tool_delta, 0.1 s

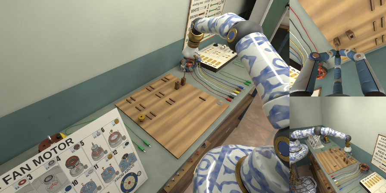R 244 508 834, -7 100 6, -96 -8 28, 10, tips 0 -13 146, 11 6 146, -11 6 147. Base. Camera 632, 0 65 76, 100 0 0

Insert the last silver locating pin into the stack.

R499502479500500500490t500515492i482490488m519489487 B500500500
